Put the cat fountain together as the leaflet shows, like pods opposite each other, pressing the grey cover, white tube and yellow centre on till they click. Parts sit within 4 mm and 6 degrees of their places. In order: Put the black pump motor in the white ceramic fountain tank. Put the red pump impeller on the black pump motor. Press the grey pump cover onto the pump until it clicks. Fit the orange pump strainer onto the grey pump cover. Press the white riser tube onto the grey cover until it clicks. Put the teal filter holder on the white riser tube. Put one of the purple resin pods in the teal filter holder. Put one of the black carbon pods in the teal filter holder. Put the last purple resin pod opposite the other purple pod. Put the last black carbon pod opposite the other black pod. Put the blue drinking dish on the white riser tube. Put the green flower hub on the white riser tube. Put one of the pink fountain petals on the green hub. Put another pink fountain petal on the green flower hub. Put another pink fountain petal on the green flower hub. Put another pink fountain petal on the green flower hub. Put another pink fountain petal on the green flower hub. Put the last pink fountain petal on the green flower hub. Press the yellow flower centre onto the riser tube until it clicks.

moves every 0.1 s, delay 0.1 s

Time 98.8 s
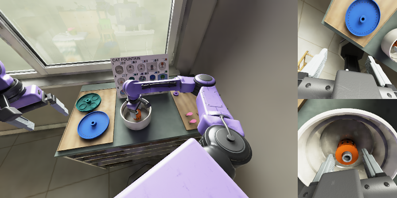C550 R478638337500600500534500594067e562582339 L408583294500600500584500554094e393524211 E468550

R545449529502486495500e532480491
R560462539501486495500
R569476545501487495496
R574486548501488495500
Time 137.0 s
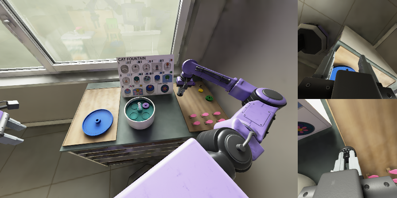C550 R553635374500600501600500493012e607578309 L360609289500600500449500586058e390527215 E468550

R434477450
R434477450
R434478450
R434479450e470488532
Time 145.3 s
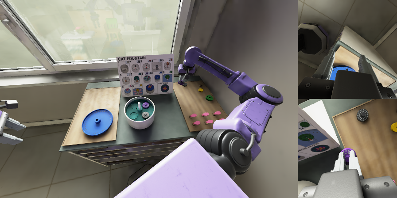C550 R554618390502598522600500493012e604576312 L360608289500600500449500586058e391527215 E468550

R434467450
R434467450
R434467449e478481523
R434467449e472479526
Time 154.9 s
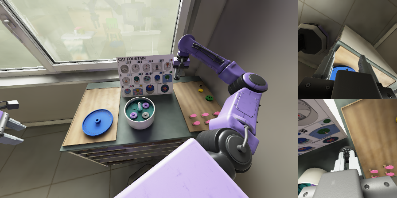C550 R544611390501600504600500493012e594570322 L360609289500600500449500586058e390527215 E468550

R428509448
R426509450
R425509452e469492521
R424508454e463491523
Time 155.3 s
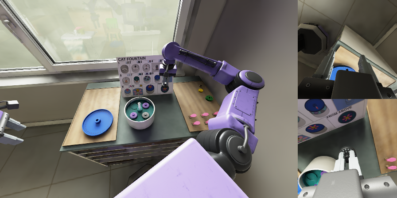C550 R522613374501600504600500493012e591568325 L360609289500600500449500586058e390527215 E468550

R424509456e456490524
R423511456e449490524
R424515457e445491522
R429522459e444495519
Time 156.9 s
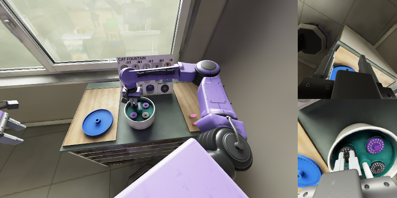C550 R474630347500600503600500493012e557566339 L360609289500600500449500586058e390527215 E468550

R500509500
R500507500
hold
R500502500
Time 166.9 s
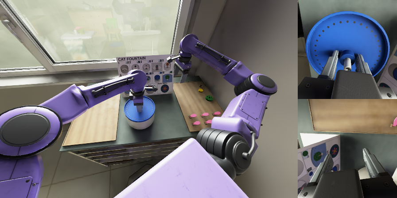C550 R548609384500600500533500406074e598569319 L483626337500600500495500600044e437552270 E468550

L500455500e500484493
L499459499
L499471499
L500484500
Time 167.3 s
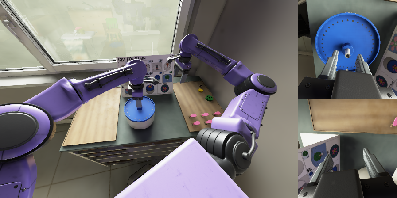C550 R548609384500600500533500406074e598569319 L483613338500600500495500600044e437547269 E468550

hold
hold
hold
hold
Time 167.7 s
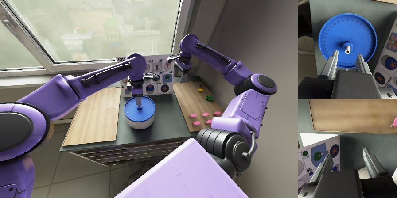C550 R548609384500600500533500406074e598569319 L483609338500600500495500600044e438545268 E468550

hold
Le494508503
Le488516505
Le486523508
L499500500e486526508
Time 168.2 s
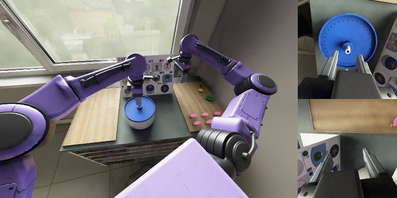C550 R548609384500600500533500406074e598569319 L484609337500600500495500600044e436547269 E468550

Le489522506
hold
hold
hold
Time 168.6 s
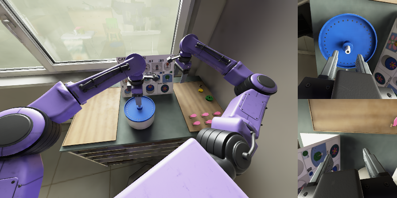C550 R548609384500600500533500406074e598569319 L483609337500600500495500600044e433554271 E468550

hold
hold
B500500492
B500500476
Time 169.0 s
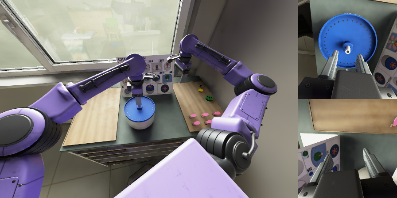C550 R548609384500600500533500406074e598569319 L483609337500600500495500600044e432555271 E468550

R502500499 B500500457
L503500500 B500500444
R504500499 L503500500500501500500 B500500438
L502500500 B500500440
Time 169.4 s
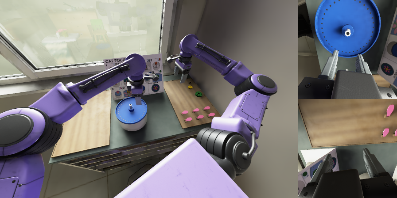C550 R548609384500600500533500406074e596569321 L484610338500600500495500600044e431555269 E468550

B500500450
B500500466
R497499500 L498499499 B500500485
R496500500 L497500499
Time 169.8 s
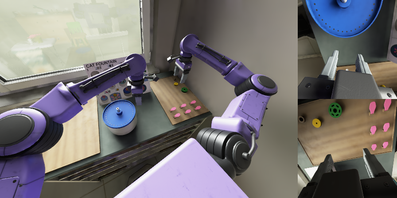C550 R548609384500600500533500406074e597569319 L484610338500600500496500600044e432555271 E467550

L497500500500499500500
R498500500 L498500500
hold
hold
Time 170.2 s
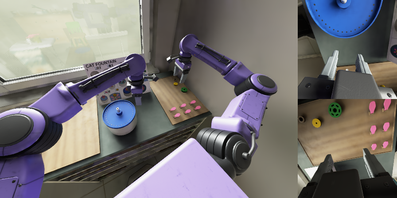C550 R548609384500600500533500406074e598569319 L484610338500600500495500600044e433555271 E468550

R506505503 L493499495e491493496
R512511507 L483499488e481484491
R524523515 L466498476500501500500e465468480
R535535522500499500500 L451498465e456455467
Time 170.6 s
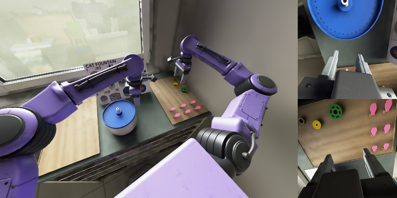C550 R550611386500600500533500406074e598569319 L481609336499600500495500600044e430553270 E468550

R543547528 L438497456500502500500e453445455
R547555530 L430496451e455445445
R545562528501499500500 L427495448
R540566525501498500500 L426495447498501499500
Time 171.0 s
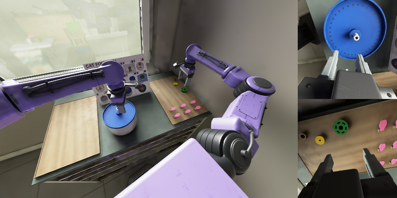C550 R563626394500600499534499406074e599571319 L462608323499600501497499600044e416537258 E468550

R529564518 L426496447e446486440
R518557512 L426496447498502500500e446496438
R509544506 L426497447e449503435
R504532502 L426497446499502500500e453509432
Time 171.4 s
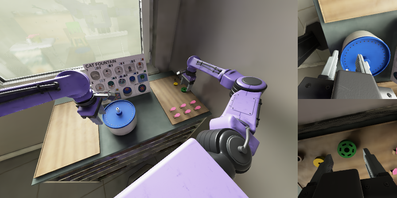C550 R572645400500600499535499406074e596573321 L438607306500600501499499600044e399530238 E468550

R502518500 L427497446e458515429
L427498447e464520428
L429500449499501501500e470526430
L434503452499502501500e476529436
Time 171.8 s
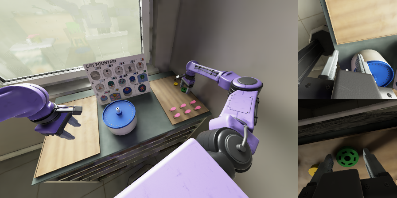C550 R573652400500600499535500406074e595574323 L415606290501600501500499600044e385534216 E468550

L448506462e483527450
L463508473
L479507485
R500501501 L489504493499501501500
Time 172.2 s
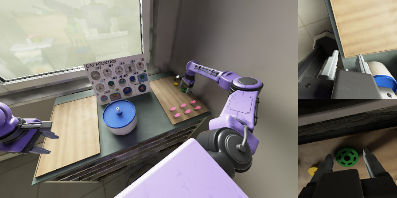C550 R573651400500600500535500406074e595574323 L399608278501600501501499600044e378543198 E468550

hold
hold
hold
hold
R500500500500500500460
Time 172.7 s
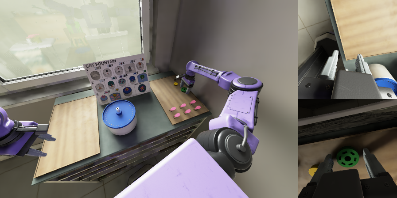C550 R573652400500600500535500406074e595574322 L397608277500600500502500600044e377544196 E468550

R500500500500500500460
R500500500500500500460
R500500499500500500490
R499495499500498500490
R499487499500494500490
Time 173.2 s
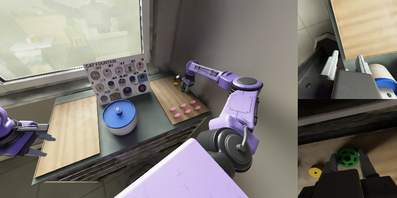C550 R573652400500600500535500406050e595574322 L397608277500600500502500600044e377544196 E468550

R489475494500486500500
R474465486500476500500
R456460476500470500500
R441461468500469500500
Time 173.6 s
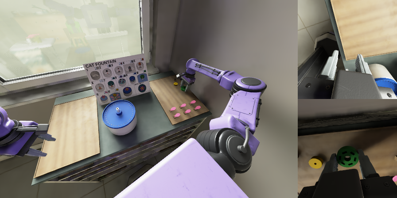C550 R570646399500600500547500412050e596574321 L397608277500600500502500600044e377544196 E468550

R431466462500471500500
R425471459499474500500 L500500500
R423475457499475500500
R422478457499474500500
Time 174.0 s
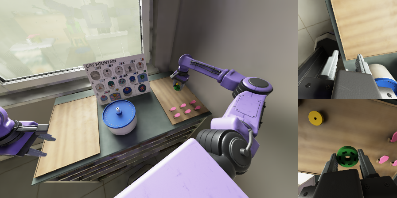C550 R550634388500600501573501431050e598572319 L397608277500600500502500600044e377544196 E468550

R421479456499472500500e478487518
R421480456499470500500
R420480456499470500500
R420480456499470500500
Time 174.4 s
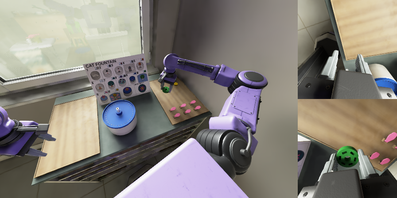C550 R525627375500600500590500456050e592568324 L397608277500600500502500600044e377544196 E468550

R420480455499470501500
R421480455500470501500e448479522
R421480455500470501500e443481520
R421480456500472501500e438481517
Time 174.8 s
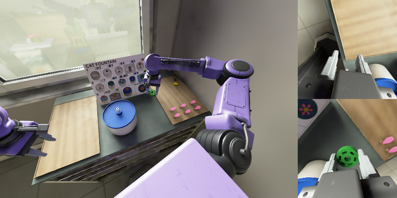C550 R500621361501600500599499488050e578560332 L397609277500600500502500600044e377544196 E468550

R421480456499475501500e433481513
R420481456499477501500e430482508
R421483456499476501500e427487504
R423486457499473501500e427491499
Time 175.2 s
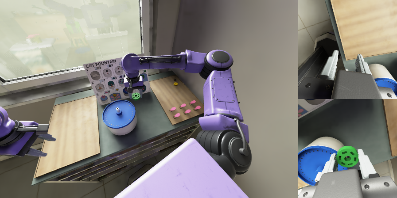C550 R475614348501600500599499517050e558554336 L397608277500600500502500600044e377544196 E468550

R434491463500472501500e437498497
R452497472500473501500
R472502483500478501500
R487502492
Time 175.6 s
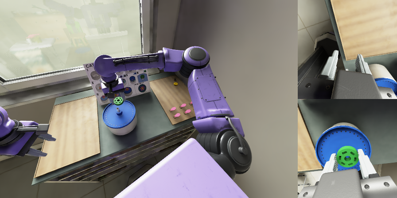C550 R454611336501600500589499545050e537552336 L397609277500600500502500600044e378544196 E468550

hold
hold
hold
hold
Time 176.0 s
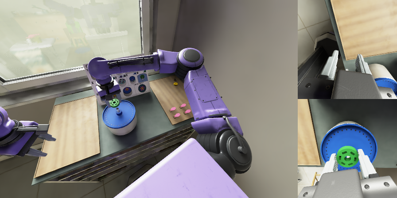C550 R450611334500600500584500555050e534553336 L397608277500600500502500600044e377544196 E468550

R502501496
R505502493
R508503489
R510505486499499499500
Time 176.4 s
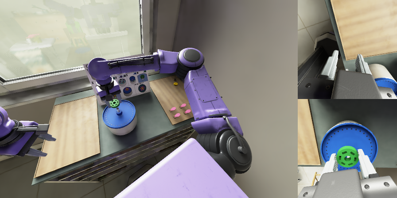C550 R451612333500600500584500555050e535553336 L397609277500600500502500600044e377544196 E468550

R509506487
R507506490
R504505494e503504502
R502504497
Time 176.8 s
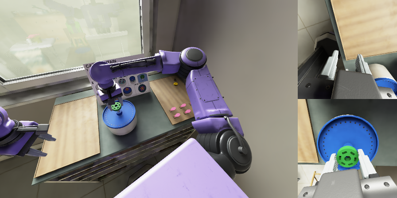C550 R453613329501600500583500555050e536553336 L397608277500600500502500600044e377544196 E468550

R501505499
R500505500
R500506500
R500505500
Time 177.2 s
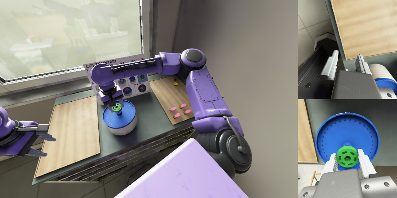C550 R454615328501600499583500555050e537554337 L397609277500600500502500600044e377544196 E468550

hold
hold
hold
hold
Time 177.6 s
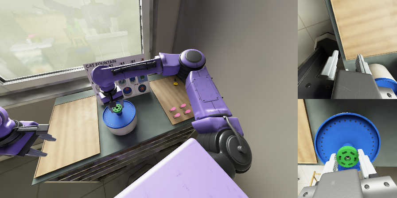C550 R454616329501600499583500555050e537555337 L397609277500600500502500600044e377544196 E468550

R500507500
R500514500
R500517500
R500514500
R500509500
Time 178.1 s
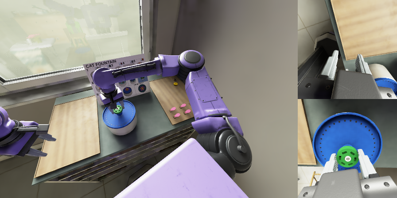C550 R454620329501600499583500555050e536556337 L397609277500600500502500600044e377544196 E468550

hold
hold
hold
R500501500500500500511
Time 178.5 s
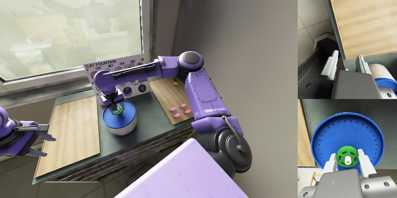C550 R454622329501600499583500555050e536557338 L397609277500600500502500600044e377544196 E468550

hold
hold
hold
R500494499e501501500
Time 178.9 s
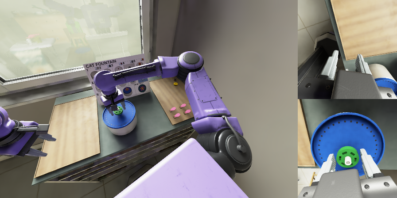C550 R454622329501600500583500555061e536557337 L397609277500600500502500600044e377544196 E468550

R500486499
R503477500500507500500
R508469501500518501497
R523471503500530501500e528479496
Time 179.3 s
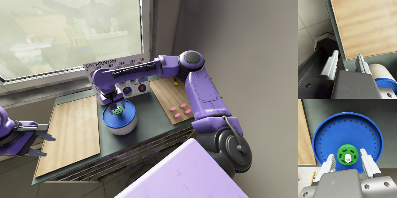C550 R454618328501600499584500554061e537555337 L397608277500600500502500600044e377544196 E468550

R545481505499541502500e549483496
R565496507498544502496e569493496
R578510508498542502500e581503493
R584520508498538501500e586514488
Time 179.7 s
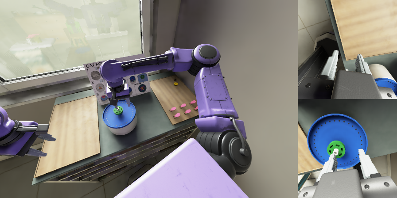C550 R465612330498600500598502519054e550550336 L397609277500600500502500600044e378544196 E468550

R585526507498536500500e587525482
R585528506497536500496
R585529506497537500500
R585530506497537500500
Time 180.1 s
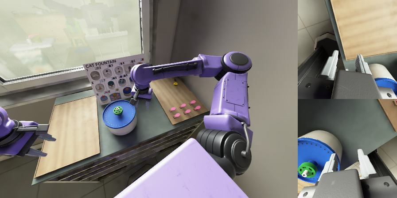C550 R491618333496600499597504477050e577556331 L397609277500600500502500600044e377544196 E468550

R584531506497534500500
R584532506497532500497
R583533507498530500500e555569423
R581535507497534500500e541561419
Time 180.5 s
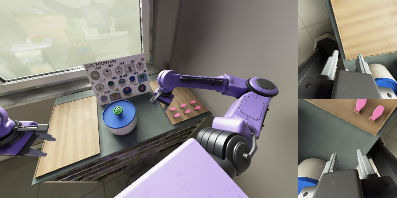C550 R518628335493600497581504442047e603574314 L397608277500600500502500600044e377544196 E468550

R578536506497540499500e529548420
R564536505496540499497e518534434
R543536502497533498500e508522457
R522533501498522498500e504511477
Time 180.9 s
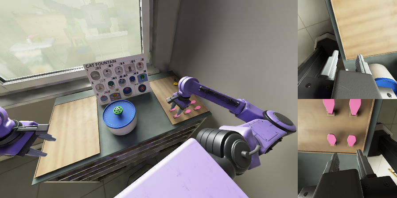C550 R542639338491600497552502415044e614592289 L397608277500600500502500600044e377544196 E468550

R509529501499512499500e501506490
R503522501e500503496
Re500502498
R501506499
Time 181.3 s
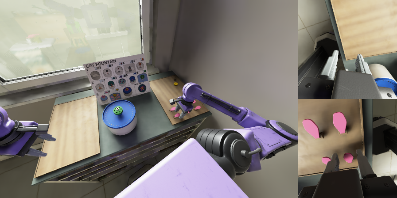C550 R548648338491600497535500406044e615595283 L397608277500600500502500600044e377544196 E468550

hold
hold
hold
R500500500500499500500
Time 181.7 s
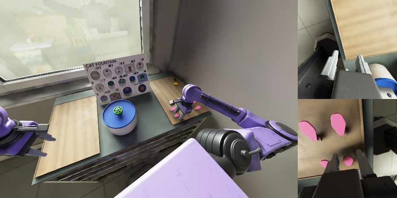C550 R548650338491600497534500406044e615596283 L397608277500600500502500600044e377544196 E468550

R500500501501498500460
R500500501501498500460
R500500500501498500460
R500500500500499500490
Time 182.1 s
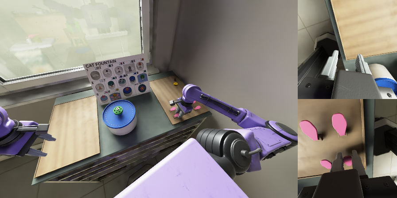C550 R548650338491600497536501407023e615596283 L397608277500600500502500600044e377544196 E468550

R500499500500499500490
R500491500500499500490
R497481500500497500500
R485467500501489500500
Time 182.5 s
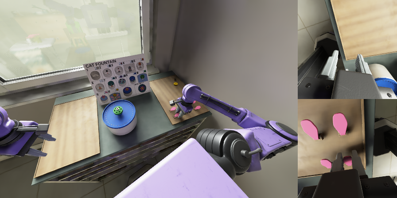C550 R548649338491600498537501407023e615596283 L397608277500600500502500600044e377544196 E468550

R470458500502481499500
R449455501502477498500
R433456501502477498500
R422461501501479498500
